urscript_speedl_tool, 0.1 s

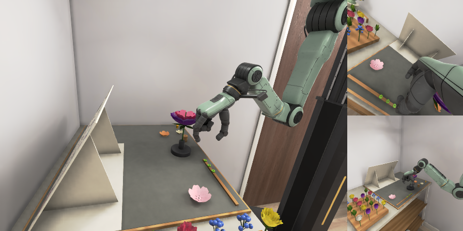R 149 250 550, 0 100 1, -96 1 -27, 38, tips 20 18 140, 20 98 146, 8 53 89, -13 48 80. Base. Camera 391, 3 31 95, 100 -9 0

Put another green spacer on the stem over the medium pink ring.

speedl(in_tool([0.066, -0.052, 0.187, 0.00, 0.00, 0.00]), a=5)
rq_move(190)
set_thumb([0.005, 0.011, 0.004])
set_index([0.011, -0.033, -0.044])
set_middle([0.000, 0.000, 0.000])
set_ring([0.000, 0.000, 0.000])
set_base([0.000, 0.000, 0.00])
